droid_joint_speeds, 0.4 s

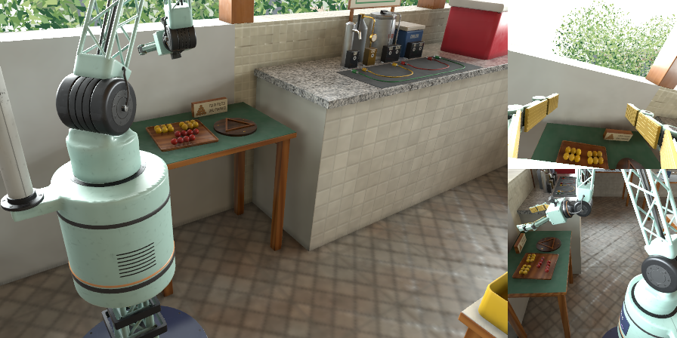R joints 51 30 143 139 67 -3, 642 -422 1165, 94 -18 -30, -15 -98 13, 160. Torso joints 156. Base. Camera -972 214 1539, 72 -49 -48, -55 -84 3

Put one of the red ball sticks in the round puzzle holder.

[0.07, 0.28, -0.09, -0.05, -0.08, -0.09, 0.25, 0.000, 0.000, 0.000, 0.000]
